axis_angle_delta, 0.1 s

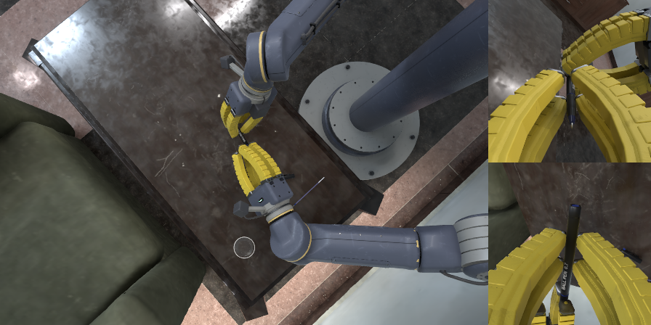R 554 -8 212, 38 26 -89, -91 -8 -41, 7. L 554 51 236, 17 -96 -20, -55 -26 79, 6. Camera 579 149 982, -2 -9 -100, -95 31 -1

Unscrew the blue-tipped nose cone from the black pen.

right position: 0.0 0.0 0.0; rotation: 0.80 0.14 -0.59 0.2; gripper: 0.1
left position: 0.2 0.2 -0.6; rotation: -0.16 0.97 0.20 27.6; gripper: 0.0
